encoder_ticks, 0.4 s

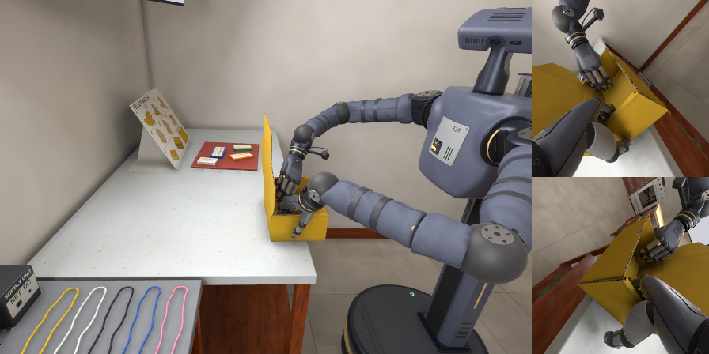R joints 71 44 -83 100 77 -46 -44, 571 -104 825, 44 -7 -90, 0 100 -7, 72, tips 15 3 124, 24 89 126, 4 90 125, -13 91 122, -27 93 108. L joints 67 45 -75 95 91 -53 -49, 559 116 832, 25 -1 -97, -5 100 -2, 24, tips 16 -31 123, 21 -71 125, 4 -69 125, -12 -71 121, -28 -67 109. Torso joints 616. Base. Camera 685 813 1326, -5 -90 -43, -100 4 4
2858,2545,1106,3184,2925,1524,1543,72,15,3,124,24,89,126,4,90,125,-13,91,122,-27,93,108,2814,2556,1197,3133,3082,1445,1490,24,16,-31,123,21,-71,125,4,-69,125,-12,-71,121,-28,-67,109,616,0,0,2048

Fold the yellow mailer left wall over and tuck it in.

2857,2530,1089,3165,2903,1500,1549,72,15,3,124,22,90,125,4,90,125,-13,91,122,-28,93,107,2815,2552,1196,3125,3081,1443,1491,8,17,-48,117,21,-59,122,5,-61,123,-12,-67,121,-28,-65,109,616,0,0,2048
